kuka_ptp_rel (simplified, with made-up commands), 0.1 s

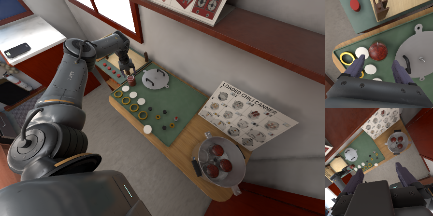R joints 152 2 -137 52 74 111 -53, 450 -13 747, 16 11 -98, -31 -94 -16, 94. L joints 92 61 -128 44 -65 26 -37, 450 697 134, 0 -1 -100, 91 -42 0, 78. Torso joints 766. Base. Head 47 63. Camera 203 46 790, 31 33 -89, 73 -68 0

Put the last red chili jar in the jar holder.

L: PTP_REL {A1 -0.47, A2 -0.58, A3 -0.43, A4 -1.46, A5 0.16, A6 1.04, A7 -0.53}
